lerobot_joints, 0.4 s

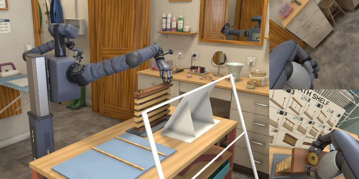R joints 124 54 -117 83 77 -116 121, 525 -474 258, 0 0 -100, -24 -97 0, 32, tips 15 23 124, 24 71 126, 6 70 125, -10 41 59, -22 40 54. L joints 70 97 -43 119 91 -77 23, 422 430 274, 3 0 -100, -100 3 -3, 0, tips 21 -44 80, 17 -47 124, 6 -44 74, -10 -40 66, -22 -39 60. Torso joints 676. Base. Camera -773 -1714 687, 62 74 -26, 77 -64 0
{"right_j1.pos": 123.9, "right_j2.pos": 54.2, "right_j3.pos": -116.6, "right_j4.pos": 83.0, "right_j5.pos": 77.4, "right_j6.pos": -115.7, "right_j7.pos": 120.7, "right_grip.pos": 33, "right_thumb_x.pos": 15.1, "right_thumb_y.pos": 23.3, "right_thumb_z.pos": 124.1, "right_index_x.pos": 23.8, "right_index_y.pos": 70.6, "right_index_z.pos": 125.6, "right_middle_x.pos": 5.8, "right_middle_y.pos": 70.1, "right_middle_z.pos": 125.3, "right_ring_x.pos": -9.7, "right_ring_y.pos": 41.2, "right_ring_z.pos": 59.4, "right_little_x.pos": -21.9, "right_little_y.pos": 40.4, "right_little_z.pos": 53.6, "left_j1.pos": 70.5, "left_j2.pos": 97.2, "left_j3.pos": -42.7, "left_j4.pos": 118.6, "left_j5.pos": 91.2, "left_j6.pos": -77.2, "left_j7.pos": 22.9, "left_grip.pos": 0, "left_thumb_x.pos": 20.9, "left_thumb_y.pos": -44.3, "left_thumb_z.pos": 80.4, "left_index_x.pos": 17.3, "left_index_y.pos": -47.3, "left_index_z.pos": 124.4, "left_middle_x.pos": 6.1, "left_middle_y.pos": -43.8, "left_middle_z.pos": 74.3, "left_ring_x.pos": -10.3, "left_ring_y.pos": -40.3, "left_ring_z.pos": 66.3, "left_little_x.pos": -22.2, "left_little_y.pos": -39.1, "left_little_z.pos": 59.6, "t1.pos": 675.6, "forward.pos": 0.0, "left.pos": 0.0, "turn_left.pos": 0.0}

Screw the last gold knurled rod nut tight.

{"right_j1.pos": 128.3, "right_j2.pos": 60.3, "right_j3.pos": -118.1, "right_j4.pos": 92.5, "right_j5.pos": 72.3, "right_j6.pos": -106.7, "right_j7.pos": 104.1, "right_grip.pos": 35, "right_thumb_x.pos": 15.2, "right_thumb_y.pos": 23.2, "right_thumb_z.pos": 124.1, "right_index_x.pos": 23.8, "right_index_y.pos": 70.0, "right_index_z.pos": 125.6, "right_middle_x.pos": 5.8, "right_middle_y.pos": 70.3, "right_middle_z.pos": 125.2, "right_ring_x.pos": -9.7, "right_ring_y.pos": 40.5, "right_ring_z.pos": 65.2, "right_little_x.pos": -21.5, "right_little_y.pos": 39.3, "right_little_z.pos": 58.7, "left_j1.pos": 70.6, "left_j2.pos": 97.1, "left_j3.pos": -42.6, "left_j4.pos": 118.7, "left_j5.pos": 91.2, "left_j6.pos": -77.4, "left_j7.pos": 23.0, "left_grip.pos": 0, "left_thumb_x.pos": 20.9, "left_thumb_y.pos": -43.8, "left_thumb_z.pos": 80.3, "left_index_x.pos": 16.5, "left_index_y.pos": -48.5, "left_index_z.pos": 124.8, "left_middle_x.pos": 6.3, "left_middle_y.pos": -43.1, "left_middle_z.pos": 74.9, "left_ring_x.pos": -10.3, "left_ring_y.pos": -40.4, "left_ring_z.pos": 66.2, "left_little_x.pos": -22.2, "left_little_y.pos": -39.1, "left_little_z.pos": 59.6, "t1.pos": 675.3, "forward.pos": 0.0, "left.pos": 0.0, "turn_left.pos": 0.0}
